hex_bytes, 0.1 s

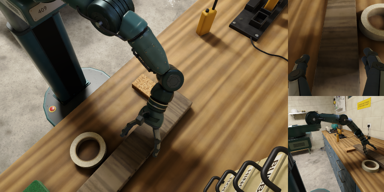R 2 665 191, -36 69 -63, -82 9 57, 105, tips 0 -60 122, 10 59 123, -10 59 123. Camera 1595, 2 88 47, 100 -2 0

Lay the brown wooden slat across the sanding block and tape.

7E380884B8008008002EA8008498018007B98028007B9802
